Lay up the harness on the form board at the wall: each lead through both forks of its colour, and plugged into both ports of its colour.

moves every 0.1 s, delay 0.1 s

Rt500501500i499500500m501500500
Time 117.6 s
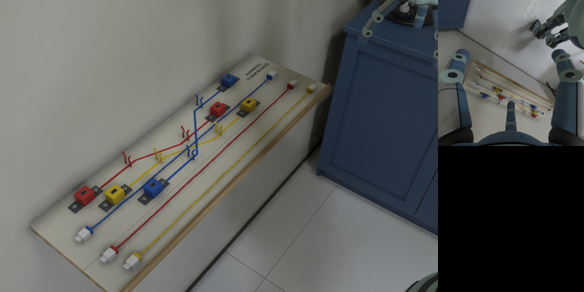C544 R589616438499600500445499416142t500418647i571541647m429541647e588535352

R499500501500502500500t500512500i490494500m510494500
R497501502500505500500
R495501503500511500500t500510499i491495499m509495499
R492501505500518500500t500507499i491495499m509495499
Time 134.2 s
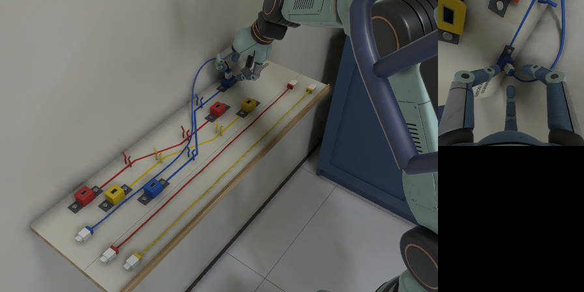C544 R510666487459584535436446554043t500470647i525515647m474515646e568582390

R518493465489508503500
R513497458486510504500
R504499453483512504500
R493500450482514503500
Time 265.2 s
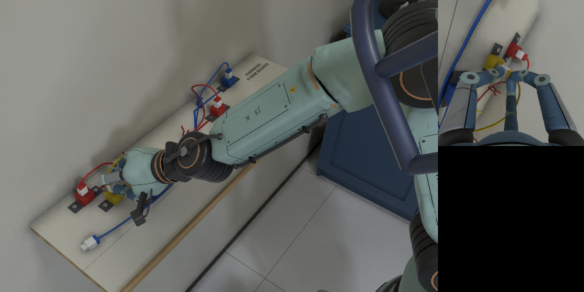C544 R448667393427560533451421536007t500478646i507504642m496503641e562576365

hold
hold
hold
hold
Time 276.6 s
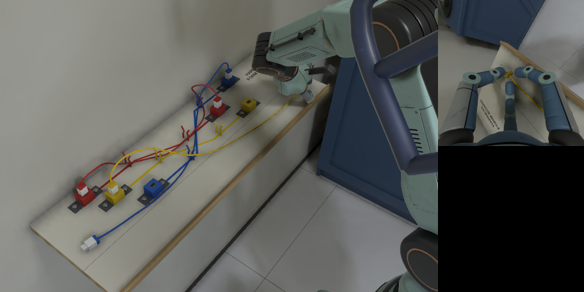C544 R555678481544574551452567443021t500479647i516507645m483507645e564582387

Ri504506502m497506502
R500503500i505507503m497507503
Ri492498501m510497501
Ri482492492m518493492
Rm516494492
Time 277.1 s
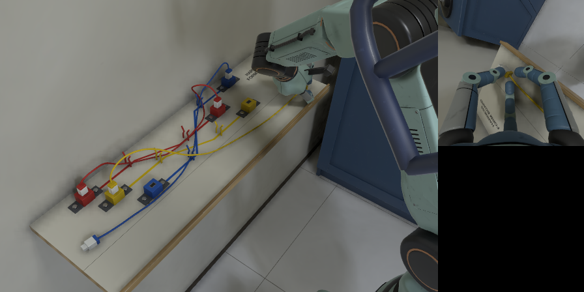C544 R554678481544574551452567444020t500479647i516506646m484506646e564582387

Rm510495493
hold
hold
hold
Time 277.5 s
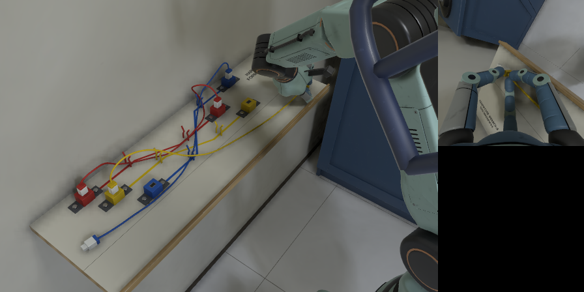C544 R555679481544574551452567444008t500478647i507501642m493501642e564582388

hold
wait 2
R500496500
R500491500499500500500
R502484499498501501500
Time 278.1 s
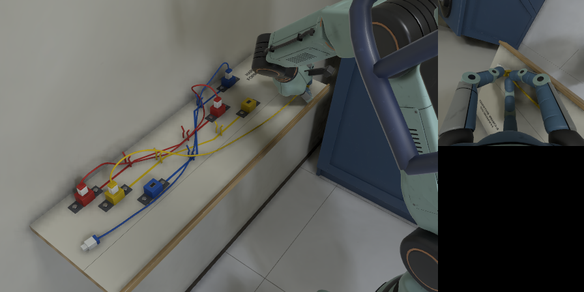C544 R555678481544574551452567444008t500478647i507501642m493501642e564582387

R505476497496502502500
R510468495494502502500
R514463494493503503500
R515461494491504504500
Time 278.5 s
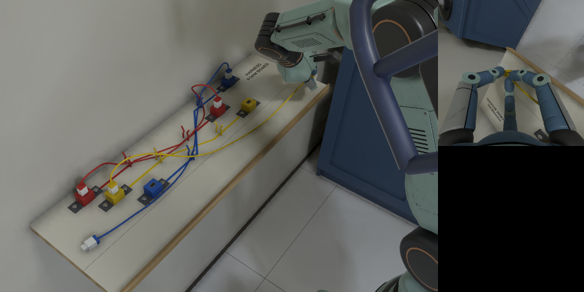C544 R557668479543578546449563441008t500478647i507501642m493501642e568579383

R514460497490504504500
R510462503489504503500
R505466509490505503500
R498475517490505503500
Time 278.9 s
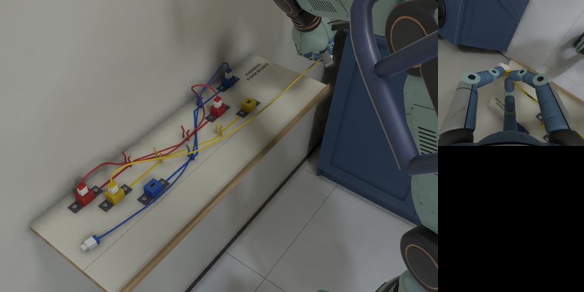C544 R562651478540586532442550436008t500478647i507501642m493501642e572576381

R492486522490504503500
R488500525491504503500
R487511526493503502500
R490517521496502501500
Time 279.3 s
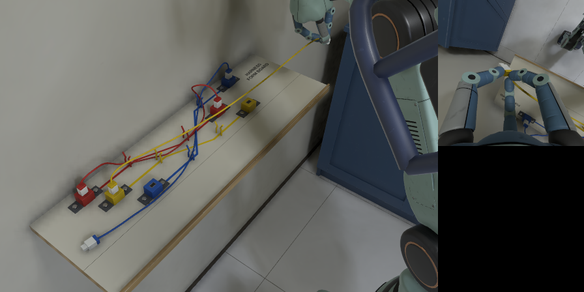C544 R559644486537592516436537433008t500478647i507501642m493501642e568584395

R494519514498501501500
R497515508
R499510504500500500500
R500505502
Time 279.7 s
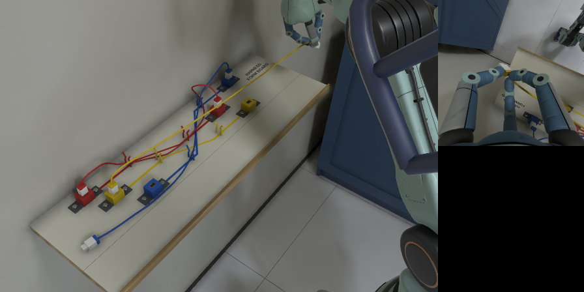C544 R556651493536593511434533433008t500478647i507501642m493501642e566592405

hold
R500500500
hold
hold
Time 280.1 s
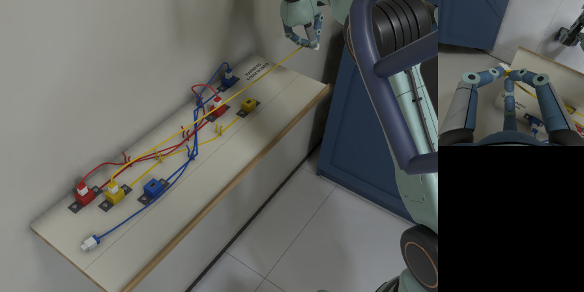C544 R556653493536593511434533433008t500478647i507501642m493501642e566592406

hold
hold
R501504500
R502510500
